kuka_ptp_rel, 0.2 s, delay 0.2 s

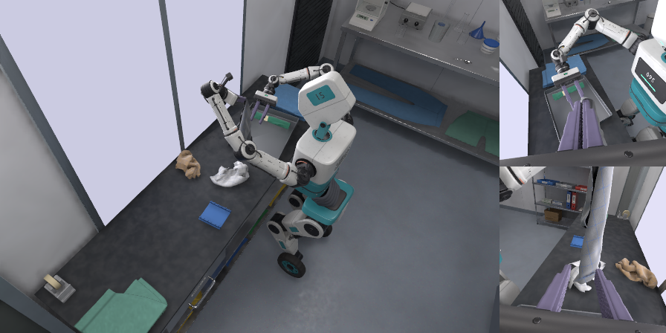R joints 122 36 -127 90 5 56 88, 462 -4 260, -17 88 -44, 98 19 0, 44. L joints 127 31 -82 42 148 -112 -53, 457 156 522, -12 -76 -64, -99 15 1, 3. Torso joints 253. Base. Camera -290 1231 1639, 33 -53 -78, -81 -58 6

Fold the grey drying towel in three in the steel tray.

R: PTP_REL {A1 1.80, A2 0.17, A3 0.71, A4 0.05, A5 0.52, A6 0.29, A7 1.96}
L: GRIP(5.5)
